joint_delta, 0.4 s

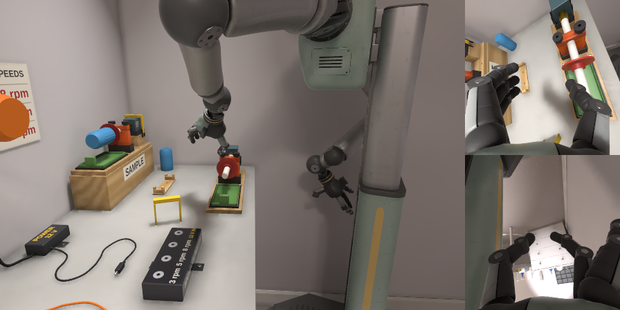R joints -42 15 -28 100 33 -94 86, -40 -222 717, -61 -17 -78, 10 -98 14, 25, tips 0 -22 145, 23 102 129, 0 21 146, -23 101 131. L joints 69 71 -106 136 -16 -25 118, 422 121 1022, 44 -57 -69, -87 -7 -50, 78, tips 0 49 145, 23 -47 146, 0 -47 147, -23 -47 146. Torso joints 875. Base. Camera -33 945 1241, 39 -88 -27, -91 -40 -1

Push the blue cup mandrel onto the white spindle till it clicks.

R500500500500500500500501t500500500i500499501m500501500r500502498 L549347531411402435390499t500500500i500500500m500500500r500500500 B500500500
